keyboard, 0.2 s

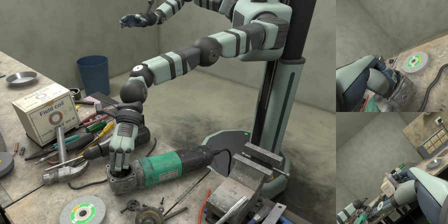R -150 254 1152, 21 -6 -98, -98 -7 -21, 81, tips 13 -10 103, 18 89 104, 3 90 105, -11 90 102. L -132 441 442, -18 93 -33, -5 33 94, 0, tips 18 -37 67, 15 -39 104, 5 -37 62, -9 -34 56. Camera 505, -1 53 85, 100 1 0

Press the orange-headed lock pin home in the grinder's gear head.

L> f5
